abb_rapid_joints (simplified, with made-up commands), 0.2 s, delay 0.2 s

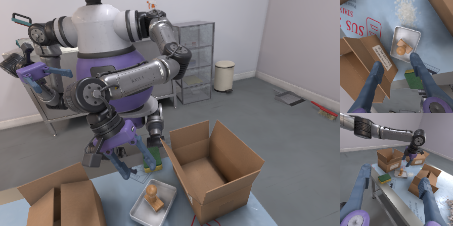R joints 3 10 -3 143 -116 75 -21, 381 -83 323, 46 87 -18, 87 -48 -8, 100. L joints 72 14 -68 58 47 -103 37, 638 205 164, 8 33 -94, 3 -94 -33, 58. Torso joints 49. Camera 932 305 498, -85 -2 -53, 3 100 -8
T_ROB_R: MoveAbsJ [3.3,10.1,-2.9,142.6,-116.0,74.9,-20.6], v10, fine, tool0;
T_ROB_R: g_MoveTo 100.0;
T_ROB_L: MoveAbsJ [72.0,14.2,-68.1,57.6,47.5,-102.5,37.3], v10, fine, tool0;
T_ROB_L: g_MoveTo 57.5;
Set_torso [49.3];

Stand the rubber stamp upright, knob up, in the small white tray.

T_ROB_R: MoveAbsJ [3.4,10.2,-2.9,142.6,-116.0,74.9,-20.5], v10, fine, tool0;
T_ROB_L: MoveAbsJ [76.5,13.8,-68.2,59.5,50.7,-107.5,38.4], v100, fine, tool0;
